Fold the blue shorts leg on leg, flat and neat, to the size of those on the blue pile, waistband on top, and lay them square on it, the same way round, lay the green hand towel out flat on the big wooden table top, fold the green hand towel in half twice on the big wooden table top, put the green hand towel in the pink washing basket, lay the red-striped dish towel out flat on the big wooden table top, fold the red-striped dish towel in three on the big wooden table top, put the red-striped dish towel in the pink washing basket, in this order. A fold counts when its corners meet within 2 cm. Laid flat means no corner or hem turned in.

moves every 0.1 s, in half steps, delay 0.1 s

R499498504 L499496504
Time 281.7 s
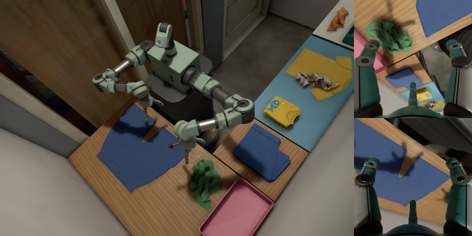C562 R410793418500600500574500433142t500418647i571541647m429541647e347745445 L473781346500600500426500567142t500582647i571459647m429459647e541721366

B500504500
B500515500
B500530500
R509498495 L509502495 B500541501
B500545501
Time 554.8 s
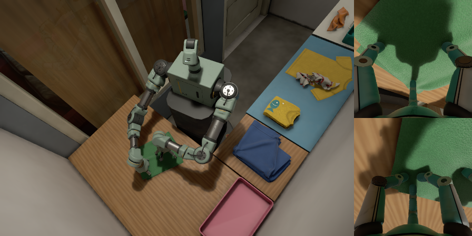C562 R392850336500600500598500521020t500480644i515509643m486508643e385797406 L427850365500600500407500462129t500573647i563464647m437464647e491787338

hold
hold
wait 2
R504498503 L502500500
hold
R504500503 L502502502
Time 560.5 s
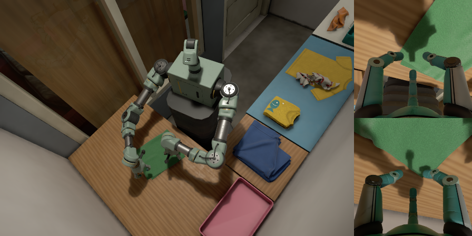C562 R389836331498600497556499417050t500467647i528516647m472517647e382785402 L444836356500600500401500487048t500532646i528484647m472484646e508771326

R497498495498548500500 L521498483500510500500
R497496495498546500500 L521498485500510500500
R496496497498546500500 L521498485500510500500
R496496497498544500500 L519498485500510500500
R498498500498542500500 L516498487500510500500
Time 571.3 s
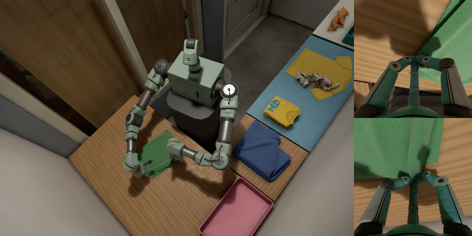C562 R388846329500600500501500400001t500492645i515506645m500501645e386788400 L449844352500600500400500494004t500519644i505503646m495502646e513775326

R504472513 L495466519500496500500
R504474515500496500500 L494468523500496500500
R504474515500496500500 L494468525500496500500
R503476517500494500500 L492468525500496500500
R503476517500494500500 L490468525
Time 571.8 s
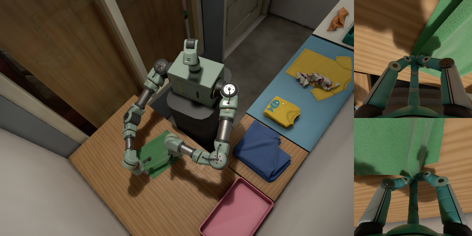C562 R388841332500600500504500400001t500492645i515506645m500501645e382786402 L448837356500600500400500491004t500519644i505503646m495502646e510772326

R503476517500494500500 L490468525500496500500
R504474515500496500500 L492468525
R501474516500496500500 L492466523500496500500
R501474516500496500500 L494466523
R501474518500496500500 L494466523500498500500
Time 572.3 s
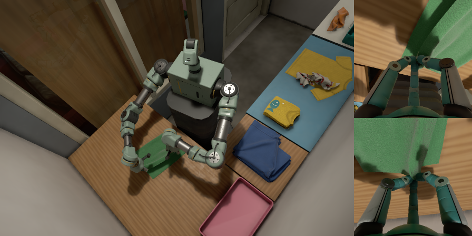C562 R388836335500600500508500400001t500492645i515507645m500501645e379785404 L445831361500600500401500488004t500519644i505503646m495502646e506768327

R499474520502496500500 L494468523500498500500
R499474520502496500500 L494466521500496500500
R499474520500494498500 L494466521
R497476518 L494468521
R497478518500496500500 L495472517500498500500
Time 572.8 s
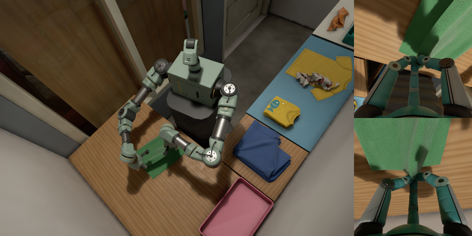C562 R388831339500600500511500401001t500492645i515507645m500501645e375782407 L444824366500600500401500486004t500519644i505503646m495502646e502764327

R500482514 L496478513
R500486512 L498484510500498500500
L501490508
hold
hold
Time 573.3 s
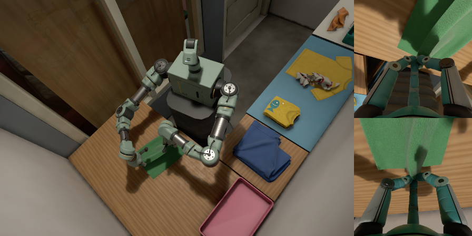C562 R387829340499600501512501401001t500492645i515507645m500501645e373781409 L443821368500600500401500485004t500519644i505503646m495502646e500762328

hold
hold
hold
R502496500
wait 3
R503492507 L499492506502500500500
R500488510 L494484509502500502500
R497480518 L487472518504500503500
R494476523502500502500 L482464525505500505500
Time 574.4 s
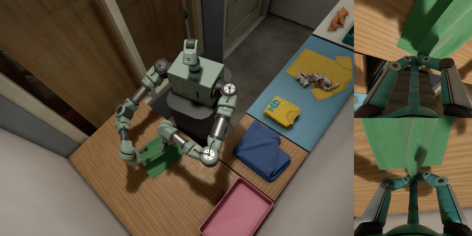C562 R387828341500600501512501401001t500492645i515507645m500501645e372780409 L442819369499600501401500485004t500519644i505503646m495502646e499762328

R491470531504500503500 L474456532507500505500
R490470535506500503500 L471454538509500508500
R486470536 L469454539509500508500
R486470536504500503500 L469456541509500508500
R484472536504498503500 L466460543509500508500e464502518
